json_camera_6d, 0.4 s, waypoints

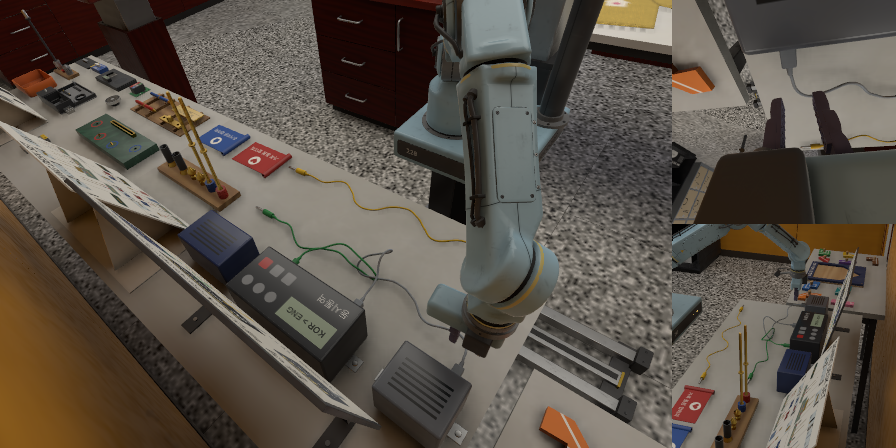R 208 180 564, 11 67 74, -82 -36 44, 29. Base. Camera 1402, -11 -67 -74
{"arm": {"position": [0.208, 0.180, 0.564], "rotation": [-0.561, 0.651, -0.511, -0.821, -0.358, 0.444], "gripper": 0.029}, "base": [0.000, 0.000, 0.000]}

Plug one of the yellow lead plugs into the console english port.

{"arm": {"position": [0.250, 0.102, 0.608], "rotation": [-0.010, 0.740, -0.673, -0.994, 0.065, 0.086], "gripper": 0.029}, "base": [0.000, 0.000, 0.000]}
